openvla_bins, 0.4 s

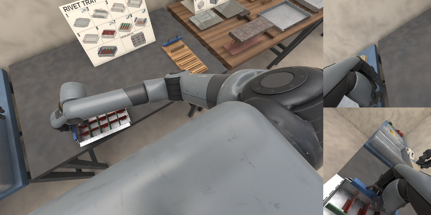R -394 82 619, -7 37 93, -91 36 -21, 4, tips 16 37 123, 24 57 124, 6 57 124, -13 42 57. L -633 26 547, 0 42 91, 73 62 -29, 12, tips 16 -32 123, 25 -61 125, 6 -61 125, -13 -40 67. Base. Camera 1457, 0 -42 -91

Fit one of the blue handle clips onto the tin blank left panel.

129 131 133 128 128 128 0 128 128 128 128 128 128 128 128 128 128 128 128 128 128 128 128 128 128 33 128 128 128 128 128 128 128 128 128 128 128 128 128 128 128
